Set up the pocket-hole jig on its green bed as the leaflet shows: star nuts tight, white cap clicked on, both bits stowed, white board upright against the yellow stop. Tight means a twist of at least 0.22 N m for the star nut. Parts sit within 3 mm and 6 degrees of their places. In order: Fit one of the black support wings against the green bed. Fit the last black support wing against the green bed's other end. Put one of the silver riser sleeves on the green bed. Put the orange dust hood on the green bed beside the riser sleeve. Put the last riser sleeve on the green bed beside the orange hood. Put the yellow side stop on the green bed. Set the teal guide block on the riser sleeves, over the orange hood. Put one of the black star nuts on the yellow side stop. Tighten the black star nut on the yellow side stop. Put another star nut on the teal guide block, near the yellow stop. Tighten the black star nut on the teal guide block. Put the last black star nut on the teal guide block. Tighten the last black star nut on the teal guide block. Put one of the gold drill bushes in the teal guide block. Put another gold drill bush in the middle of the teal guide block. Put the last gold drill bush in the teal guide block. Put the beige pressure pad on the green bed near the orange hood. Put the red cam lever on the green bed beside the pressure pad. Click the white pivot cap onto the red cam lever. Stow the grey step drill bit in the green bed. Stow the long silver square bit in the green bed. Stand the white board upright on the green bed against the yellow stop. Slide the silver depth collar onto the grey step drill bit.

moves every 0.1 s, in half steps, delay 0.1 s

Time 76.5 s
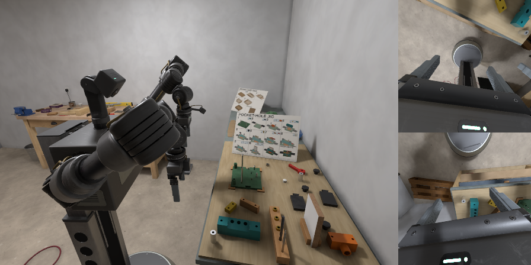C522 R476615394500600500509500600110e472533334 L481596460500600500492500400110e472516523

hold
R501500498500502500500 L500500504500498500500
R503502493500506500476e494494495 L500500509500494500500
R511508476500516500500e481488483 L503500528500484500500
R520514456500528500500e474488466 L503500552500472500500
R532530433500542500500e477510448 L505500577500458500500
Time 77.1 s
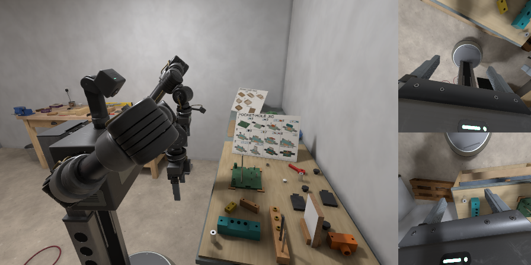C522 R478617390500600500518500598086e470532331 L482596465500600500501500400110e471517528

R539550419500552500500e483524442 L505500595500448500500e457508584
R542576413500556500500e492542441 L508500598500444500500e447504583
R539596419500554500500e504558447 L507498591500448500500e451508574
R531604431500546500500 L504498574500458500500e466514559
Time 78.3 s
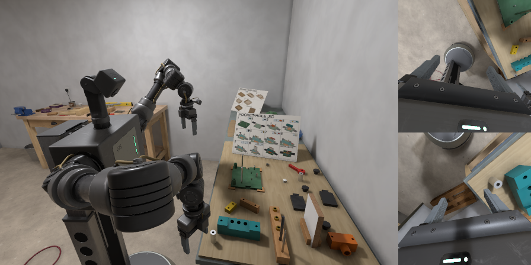C522 R490649367500600500565500576086e472553315 L484596491500600500550500413110e458520549

hold
hold
B500500501
B501500507
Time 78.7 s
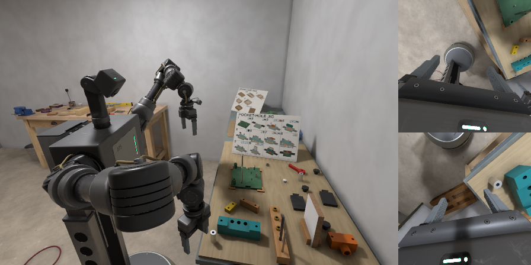C522 R490649367500600500565500576086e472553315 L483596491500600500550500413110e458520549

B502500517
B504500530
R501500503 B506500542
L500500504 B507500552
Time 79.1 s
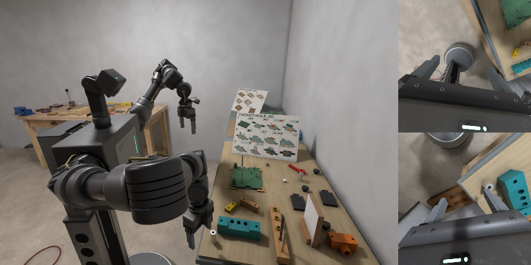C522 R496649375500600500559500581086e482553321 L480596498500600500556500417110e451520554

R501500503 B508500562
R501500503 B509501570
L497500501 B511501575
B511501579
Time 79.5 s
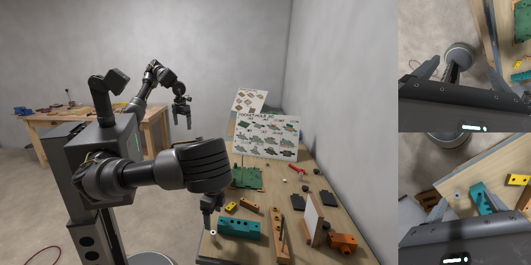C522 R509649397500600500543500590086e506553342 L470596515500600500571500429110e430520564

L499500502 B511501582
R499498502 L499500502 B511501582
B511501582
B511501578
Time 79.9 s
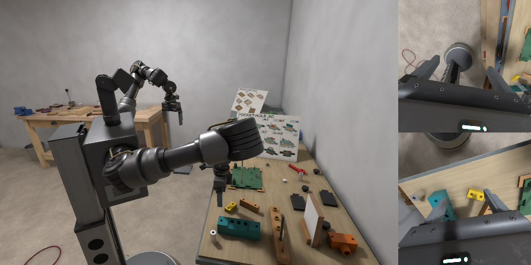C522 R520649430500600500518500598086e529553372 L451596534500600500587500450110e403520570

B510501573
B509501567
B508500557
R500500496 B507500549
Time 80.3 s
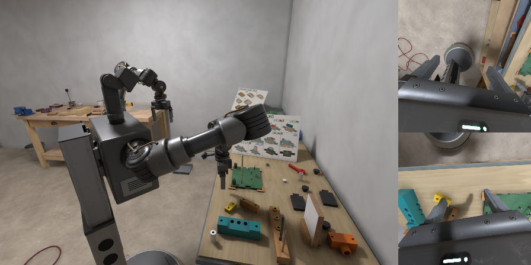C522 R522649454500600500500500600086e542553401 L436596544500600500594500467110e380520571

B505500537
B503500527
L502500496 B502500513
R500500496 L503498497
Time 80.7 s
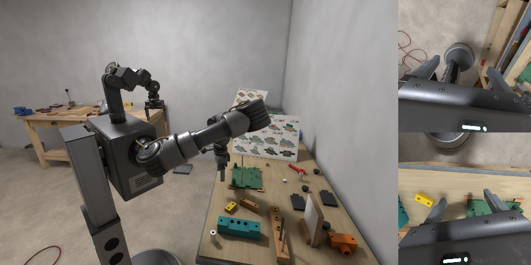C522 R522649463500600500493500600086e546553413 L430596546500600500596500473110e371520570

hold
hold
hold
hold
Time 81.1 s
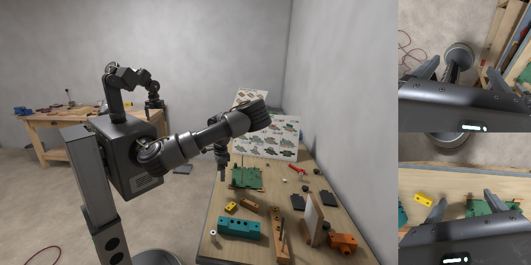C522 R522649462500600500493500600086e546553413 L430596546500600500596500473110e371520570

R502500495500504500500
R510500483500510500500
R528500453500524500500
R545500424500540500500
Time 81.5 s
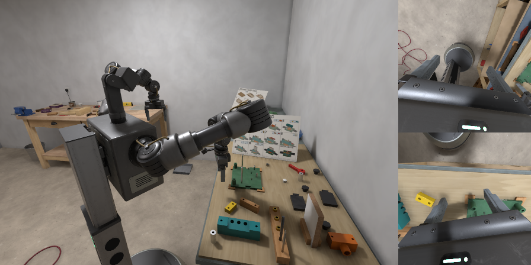C522 R524649459500600500500500600086e547554408 L430596546500600500596500473110e371520570

R570500398500560500500
R590500385500574500500e495520355
R604500387500582500500e487522360
R613500397500584500500e482524380
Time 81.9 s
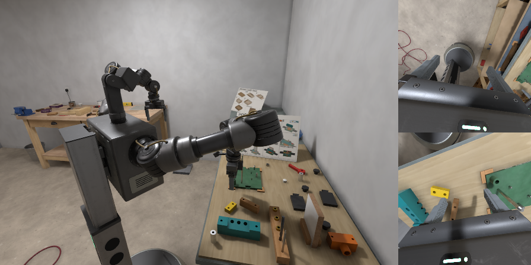C522 R542649437500600501549499587086e547558383 L430596546500600500596500473110e371520570

R621500417498586499500
R627500433498584499500
R638498453498584499500
R642500468498584499500
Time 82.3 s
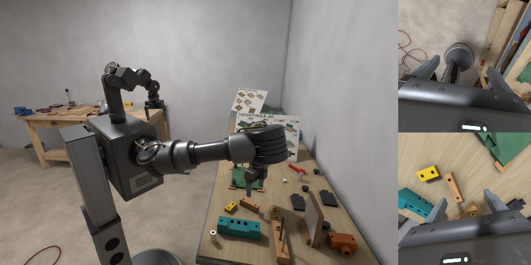C522 R566649425499600501587500549086e545562370 L430596546500600500596500473110e371520570

R646500487498584499500
R649500502499582497500
R642498516499574497500
R627502525499564497500
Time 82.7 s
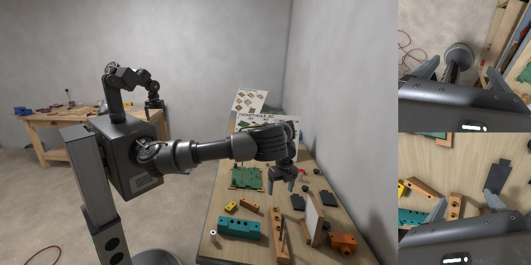C522 R593649425499600500600501499086e549564383 L430596546500600500596500473110e371520570

R601514528499550497500
R578530527499538497500
R550546521499522497500
R531554514499512497500
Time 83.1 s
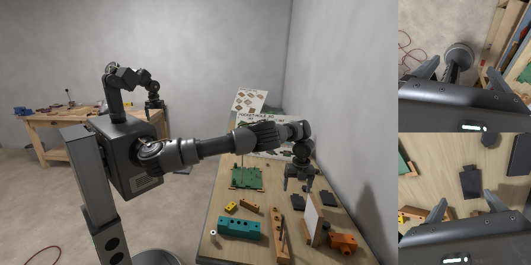C522 R606654428499600500597501477086e551571403 L430596546500600500596500473110e371520570

R514546508
R505528504
R501512503
hold
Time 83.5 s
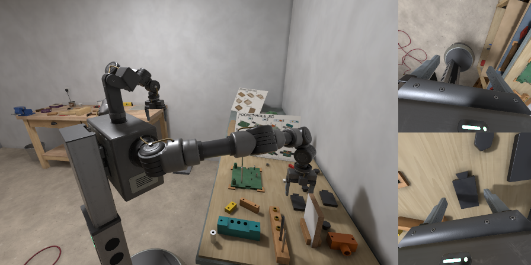C522 R607660429500600500597500475086e552576406 L430596546500600500596500473110e371520570

hold
hold
hold
hold
R503504503
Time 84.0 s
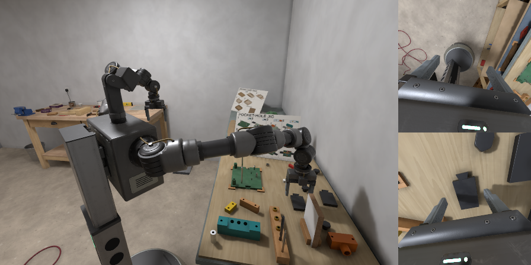C522 R608660429500600500597500475086e552576406 L430596546500600500596500473110e371520570

R508510506
R508524506
R505534502500502500482
R502538501
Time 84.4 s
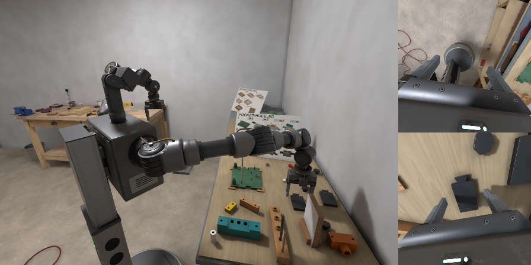C522 R609664430500600500597500475086e552579409 L430596546500600500596500473110e371520570

R500532500
R500522500
R500512500
hold
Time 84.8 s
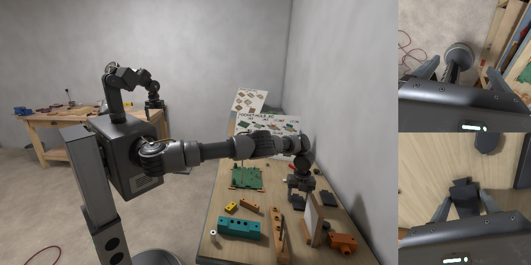C522 R609669430500600500597500475068e552582410 L430596546500600500596500473110e371520570

hold
hold
R500500500500500500460
R500500500500500500460
R500500500500500500460
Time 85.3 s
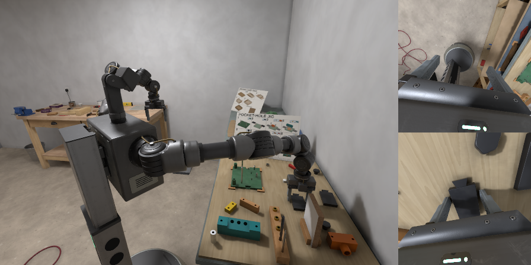C522 R609669430500600500597500475057e552582410 L430596546500600500596500473110e371520570

R500500500500500500490
R500500500500500500490
R500500500500500500490
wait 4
R500488500
R498474499
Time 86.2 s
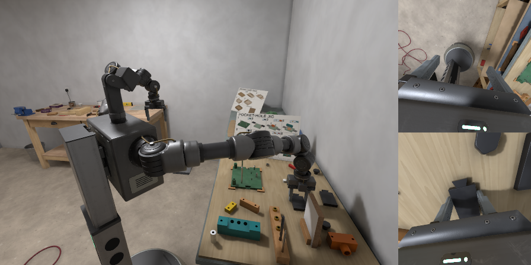C522 R609669430500600500597500475055e552582410 L430596546500600500596500473110e371520570

R492446503
R477430507
R450434519
R417454528500498500500e495446423
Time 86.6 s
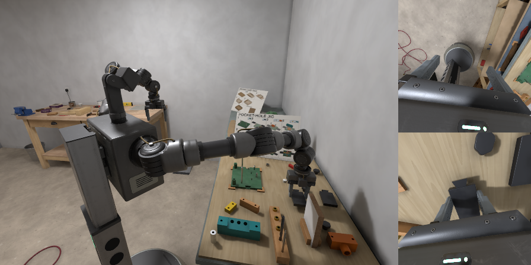C522 R605658432500600500597500475055e552573404 L430596546500600500596500473110e371520570

R386478538e493462418
R367492547
R355498553e494486455
R358500552501498503500e494478480
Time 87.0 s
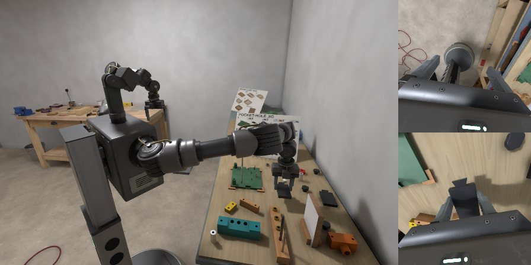C522 R586655438501600500597499476055e550568390 L430596546500600500596500473110e371520570

R367500547
R382500541
R408502533
R432508524
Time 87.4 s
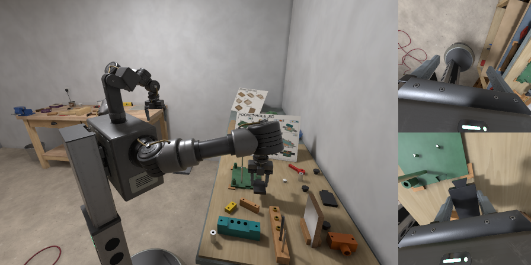C522 R562655447501600501597499476055e550565390 L430596546500600500596500473110e371520570

R456522515
R476534509
R489534504
R497524501
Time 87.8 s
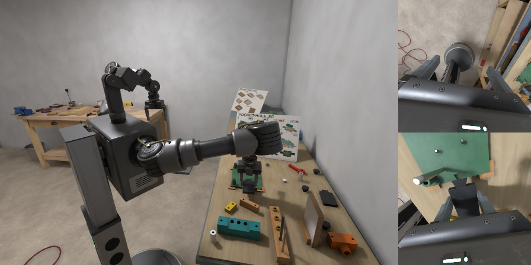C522 R554660449500600500597500476055e551568393 L430596546500600500596500473110e371520570

R500510500
hold
R498500499
hold
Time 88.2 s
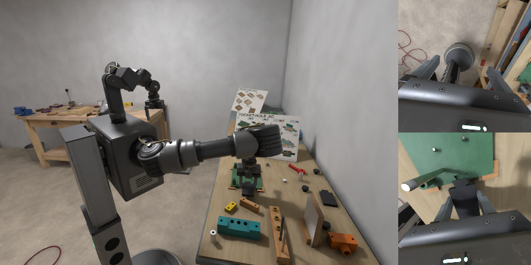C522 R554661449500600500597500476055e551569393 L430596546500600500596500473110e371520570

hold
hold
R502502501
R503504503500498500500
R503508503
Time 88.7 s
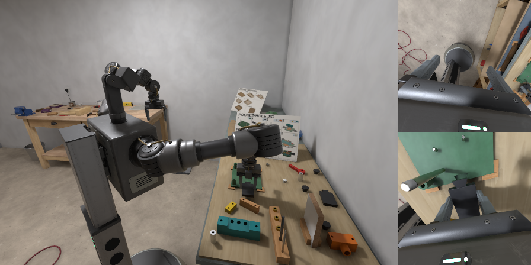C522 R554662449500600500597500477055e551569393 L430596546500600500596500473110e371520570

R505510504
R503512503
R501512503
R499510502
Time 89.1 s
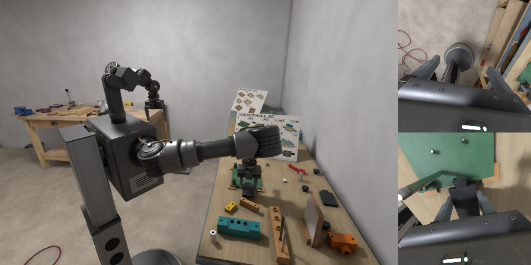C522 R555664450500600500597500477055e551571394 L430596546500600500596500473110e371520570

R500508500
R500508500
R500508500
R500510500
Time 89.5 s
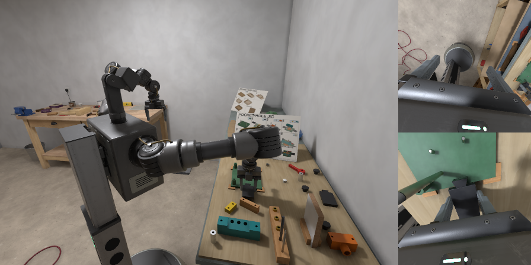C522 R555665450500600501597500477055e551572394 L430596546500600500596500473110e371520570

R500512500
R500500500500500500500
R500500500497500501500
hold
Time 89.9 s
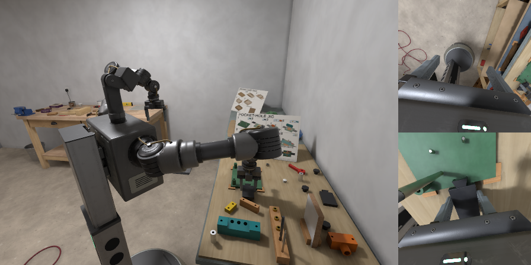C522 R555665450500600501597500477055e551572394 L430596546500600500596500473110e371520570

hold
hold
hold
hold
R499502497
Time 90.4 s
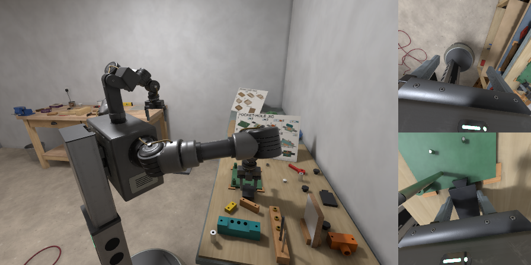C522 R555665450500600500597500477055e551572395 L430596546500600500596500473110e371520570

hold
R500504496
R502504496
R503504499
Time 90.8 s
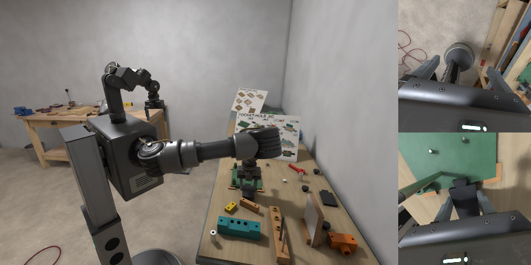C522 R555665450500600501597500477055e551572394 L430596546500600500596500473110e371520570

R504504502
R501504503
R500504504
R498504504
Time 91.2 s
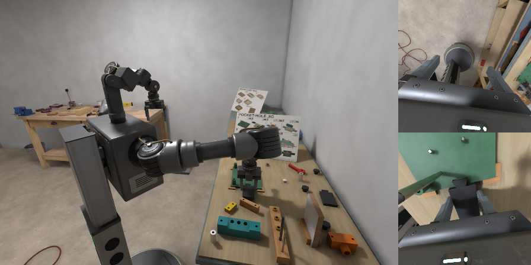C522 R555665450500600501597500477055e551572395 L430596546500600500596500473110e371520570

R497504501
R496504498
R495504496
R498506495
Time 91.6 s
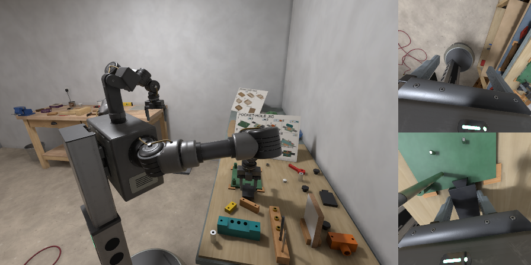C522 R555665451500600501597500477055e551572394 L430596546500600500596500473110e371520570

hold
R502506496
R501510498
R501514498
R501518498
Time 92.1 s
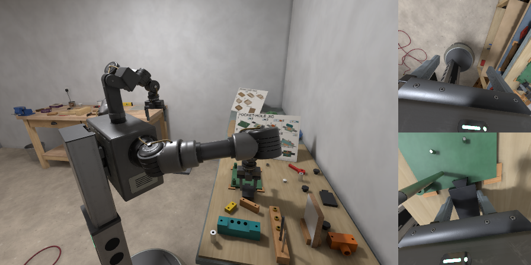C522 R555665450500600501597500477055e551572394 L430596546500600500596500473110e371520570

R501522498
R501526498
R503524499
R503520499
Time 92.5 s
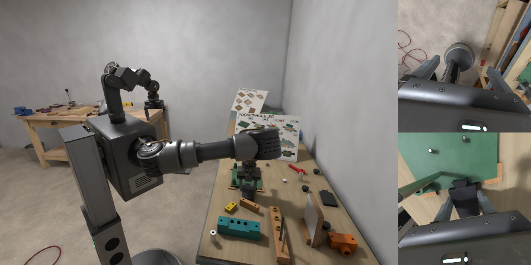C522 R555667450500600502597500477056e551573394 L430596546500600500596500473110e371520570

R502502501
hold
hold
R500502500500500500500
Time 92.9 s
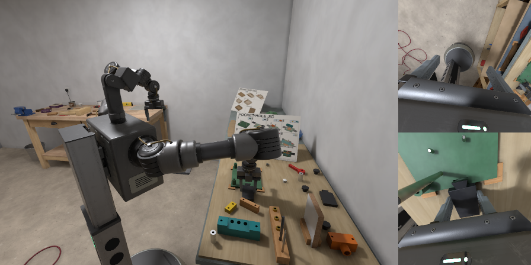C522 R555667450500600501597500477055e551573395 L430596546500600500596500473110e371520570

hold
hold
R501502498497500501500
R500504496
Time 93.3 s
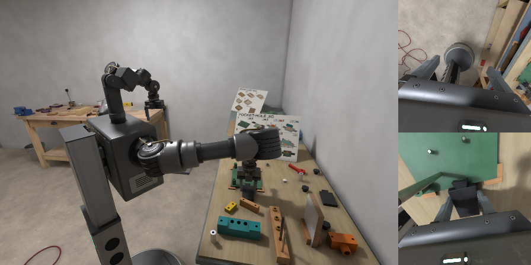C522 R555667450500600501597500477055e551573394 L430596546500600500596500473110e371520570

hold
R502506496
R503506499
R504506500
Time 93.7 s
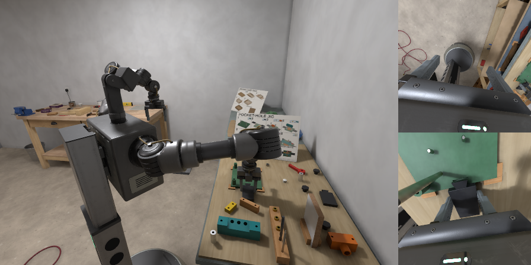C522 R555667450500600501597500477055e551573394 L430596546500600500596500473110e371520570

R504506502
R501506503
R498506504
R497506503
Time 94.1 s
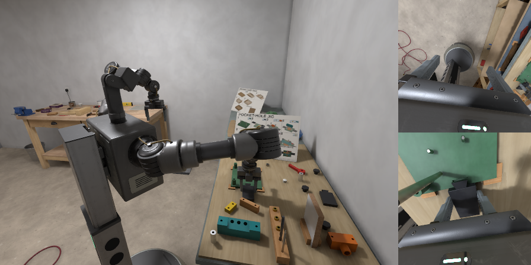C522 R555667450500600500597500477055e551573395 L430596546500600500596500473110e371520570

hold
R496506498
hold
R500506496
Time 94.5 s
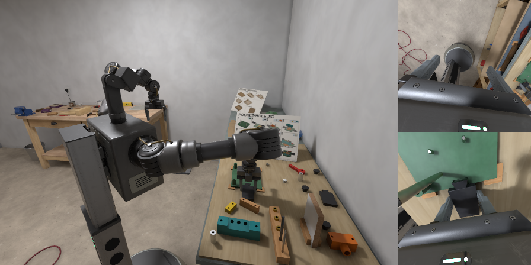C522 R555667450500600501597500477055e551573395 L430596546500600500596500473110e371520570

R502508496
R501510498
R502514501
R502518501
R502520501
